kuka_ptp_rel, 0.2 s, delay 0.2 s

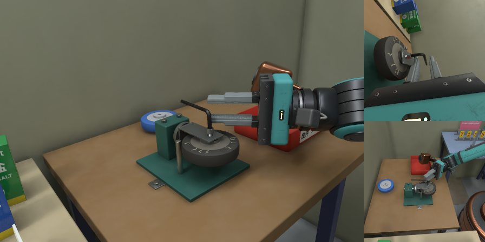R joints 19 0 128 110 67 -43, 710 -22 125, 76 65 -1, 0 0 100, 24. Camera 382 297 296, 74 -55 -39, -62 -78 -6

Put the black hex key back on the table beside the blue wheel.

PTP_REL {A1 0.01, A2 0.06, A3 -0.01, A4 0.02, A5 0.02, A6 -0.05}
